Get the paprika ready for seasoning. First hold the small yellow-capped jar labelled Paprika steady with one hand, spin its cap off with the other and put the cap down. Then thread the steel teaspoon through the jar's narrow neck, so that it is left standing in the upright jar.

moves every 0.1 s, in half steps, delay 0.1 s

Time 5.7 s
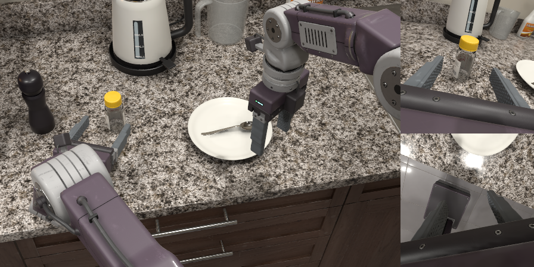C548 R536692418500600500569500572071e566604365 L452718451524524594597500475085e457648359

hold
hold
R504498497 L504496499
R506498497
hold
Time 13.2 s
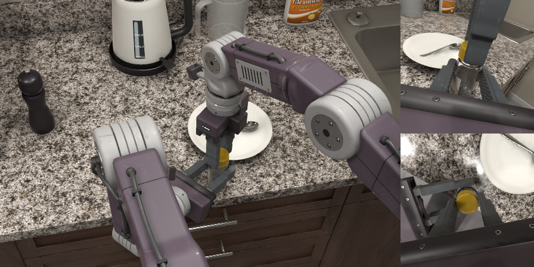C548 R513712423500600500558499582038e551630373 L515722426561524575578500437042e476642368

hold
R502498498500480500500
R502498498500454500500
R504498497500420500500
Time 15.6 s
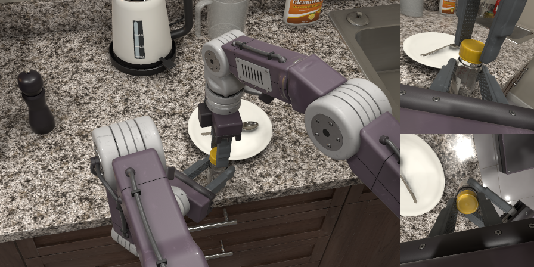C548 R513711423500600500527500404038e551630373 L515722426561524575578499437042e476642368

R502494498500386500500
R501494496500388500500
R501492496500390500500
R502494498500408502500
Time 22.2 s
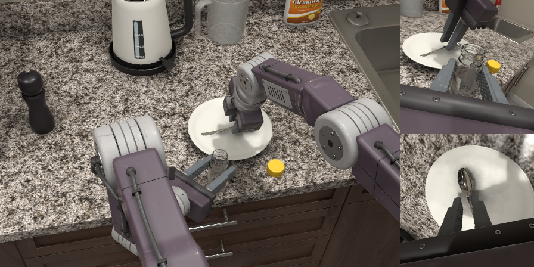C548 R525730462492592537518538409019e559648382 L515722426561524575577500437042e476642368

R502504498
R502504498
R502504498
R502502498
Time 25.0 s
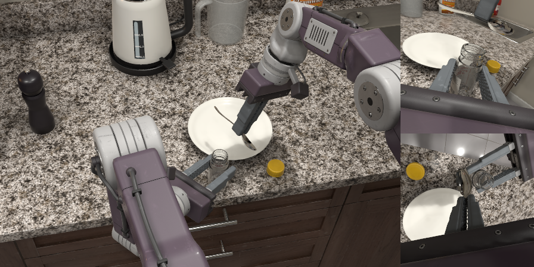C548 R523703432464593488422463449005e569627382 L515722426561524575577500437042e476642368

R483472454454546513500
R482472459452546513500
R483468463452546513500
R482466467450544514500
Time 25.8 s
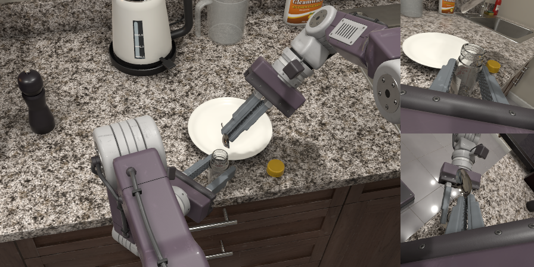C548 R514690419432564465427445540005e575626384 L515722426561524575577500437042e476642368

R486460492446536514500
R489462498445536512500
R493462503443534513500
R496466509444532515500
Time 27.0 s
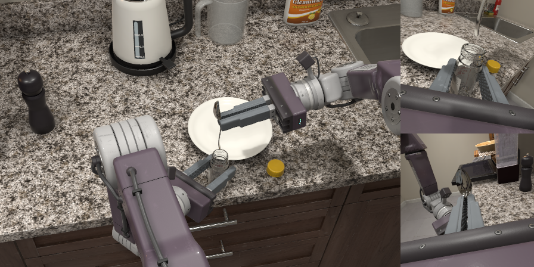C548 R511685423405515473472499596005e583639389 L516722426561524575577500437042e476642368

R501498496
hold
hold
R502518498
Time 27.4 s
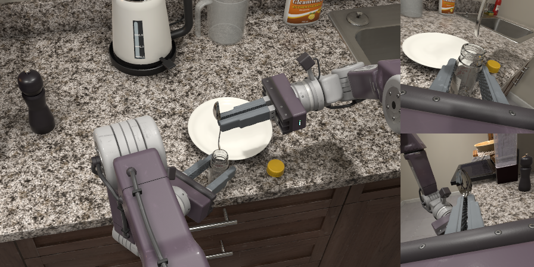C548 R511685422405516473473498596005e583638389 L516722426561524575577500437042e476642368

R503540495
R503556495
R502562498500500500500
R502560498
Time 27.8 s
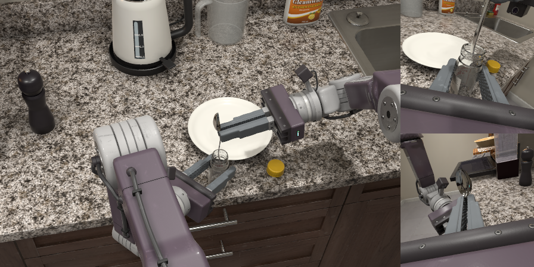C548 R511695422405515473472498596005e583644390 L516722426561524575577500437042e476642368

R501552496
R502536498
R500522498
hold
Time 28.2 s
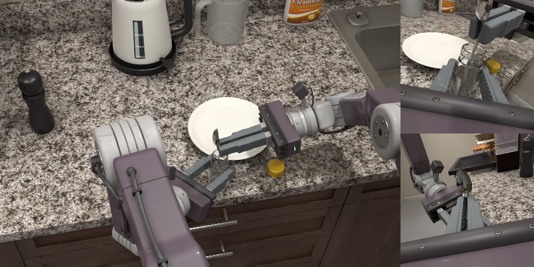C548 R512705422405515473472498596005e583655390 L516722426561524575577500437042e476642368

hold
R502498498
hold
R502498498500500500535
hold
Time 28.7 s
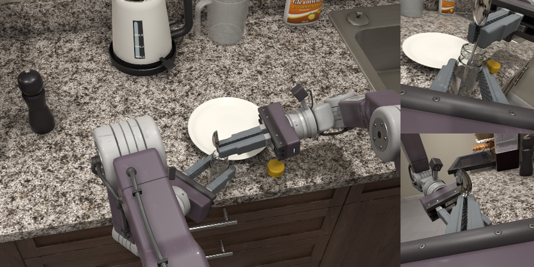C548 R511705422405516473473498596005e583656390 L516722426561524575577500437042e476642368

hold
hold
L502498498500500500520
hold
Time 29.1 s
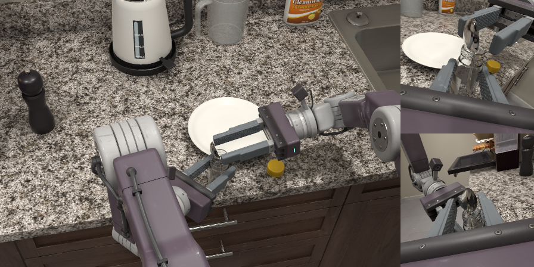C548 R512705422405516473473498596040e583656390 L516722426561524575577500437042e476642368

hold
L500498498
R504498497500500500503 L497496494500500500509
R519494503 L486490480
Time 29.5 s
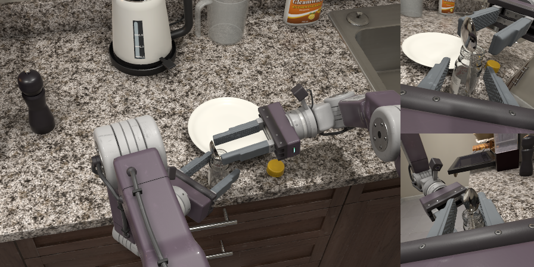C548 R512705422405516473473498596040e583656390 L516722426561524575577500437062e476642368

R536486507500500500508 L472480460500500500508
R555476512 L459464445
R566468516 L452452438
R566460518 L459450447
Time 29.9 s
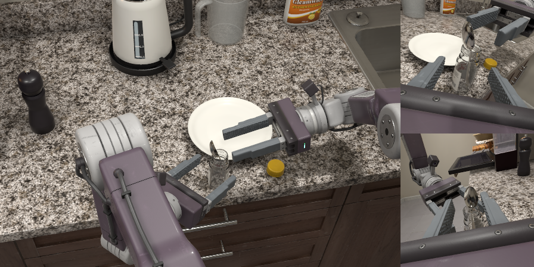C548 R518703424405516473473498596048e587655391 L510718419561524575578500437079e470638365

R560454515 L473456462
R547456510 L488474480
R532464506500498502503 L497490493
R515478503
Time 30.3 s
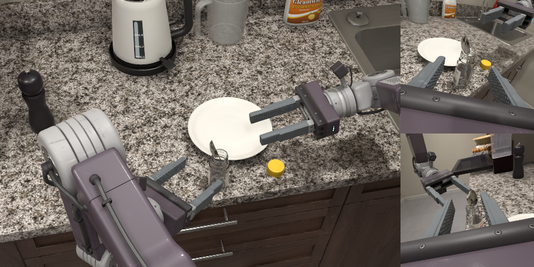C548 R531694428405516473473498596048e594651391 L503710411561525575578500437079e463629358

R504492499500500500500
hold
hold
hold
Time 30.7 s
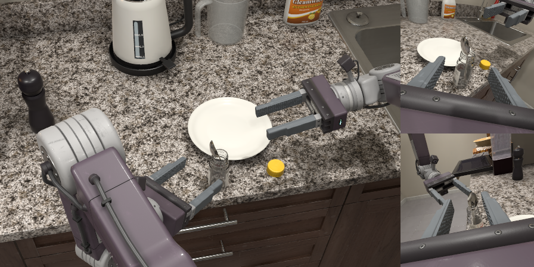C548 R533692428405516473472498596051e596651391 L503710411561524575577500437079e462629358

hold
hold
hold
hold
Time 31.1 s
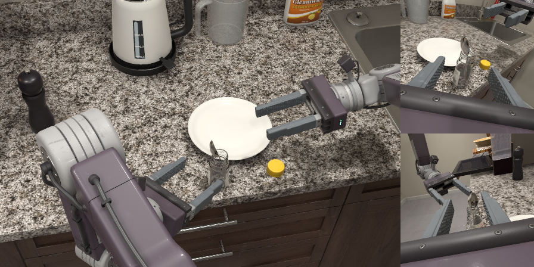C548 R533692428405516473472498596051e596651391 L503710411561524575577500437079e462629358

hold
hold
hold
hold
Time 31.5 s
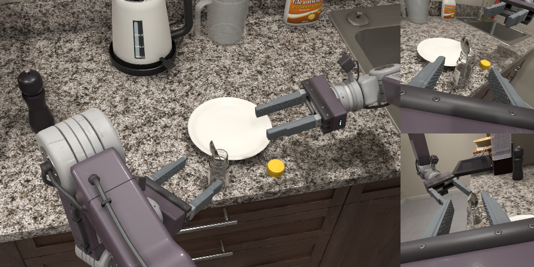C548 R533692428405516473472498596051e596651391 L503710411561524575577500437079e462629358

done
